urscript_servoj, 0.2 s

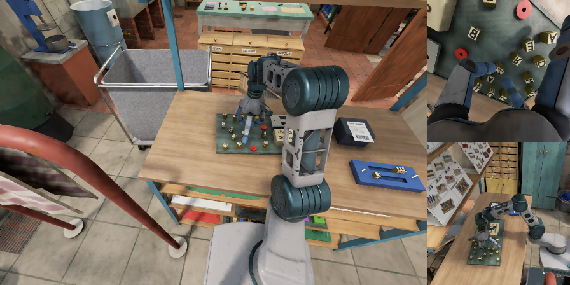R joints 8 -26 22 97 0 61 -66, 603 102 61, 0 0 -100, 10 99 0, 24, tips 0 -22 158, 124 0 138, 0 22 157, -124 0 138. Torso joints 547. Base. Camera 14 174 651, 60 9 -79, 15 -99 0
servoj([0.1369, -0.4501, 0.3819, 1.6901, -0.0071, 1.0728, -1.1472])
rq_move(216)
set_thumb([0.000, -0.022, 0.158])
set_index([0.124, 0.000, 0.138])
set_middle([0.000, 0.022, 0.157])
set_ring([-0.124, 0.000, 0.138])
set_torso([0.547])
set_base([0.000, 0.000, 0.0000])

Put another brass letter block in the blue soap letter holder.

servoj([0.1398, -0.4534, 0.3991, 1.7134, -0.0063, 1.0316, -1.1430])
rq_move(215)
set_index([0.125, 0.000, 0.137])
set_base([0.000, 0.000, -0.0002])
